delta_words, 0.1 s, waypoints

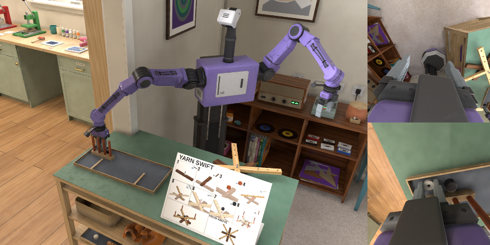R -441 1050 1515, 0 100 0, 90 0 -43, 26. L 780 773 1504, 0 100 0, -78 0 -63, 94. Base. Camera 1075, 2 50 87, 100 -3 0

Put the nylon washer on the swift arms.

R up 78 tipaway 0 close 9 L left 1 up 1 tipaway 0 B500500500
